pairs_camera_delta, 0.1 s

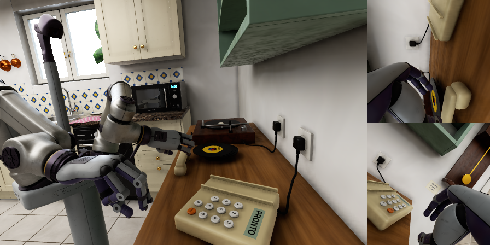R -95 161 377, 62 78 1, 73 -58 -37, 34, tips 16 26 136, 25 77 138, 6 77 138, -11 31 88. L -17 110 717, 34 42 84, -94 13 31, 55, tips 16 -16 136, 26 -87 138, 6 -88 137, -15 -89 134. Camera 340, -9 -97 -21

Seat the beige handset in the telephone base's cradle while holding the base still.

R: position x=+0 y=+0 z=+0 grip=+1 thumb thumb_x=+0 thumb_y=+0 thumb_z=+0 index index_x=+0 index_y=+0 index_z=+0 middle middle_x=+0 middle_y=+0 middle_z=+0 ring ring_x=+0 ring_y=+0 ring_z=+0 | L: position x=+2 y=+6 z=+9 rotation rx=-0.1 ry=+0.0 rz=+0.0 grip=-1 thumb thumb_x=+0 thumb_y=-1 thumb_z=+0 index index_x=+0 index_y=+0 index_z=+0 middle middle_x=+0 middle_y=+0 middle_z=+0 ring ring_x=+0 ring_y=+0 ring_z=+0
